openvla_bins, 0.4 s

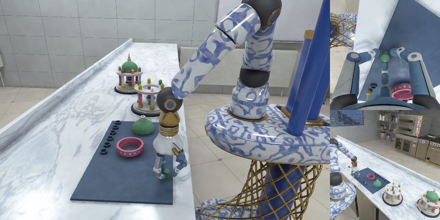R 7 201 727, -2 91 41, -99 -8 12, 29, tips 0 -22 146, 20 11 146, -19 11 146. Base. Camera 509, 2 -91 -41

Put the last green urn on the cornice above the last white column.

128 128 128 128 128 128 36 128 131 128 125 127 128 132 126 128 128 128 128
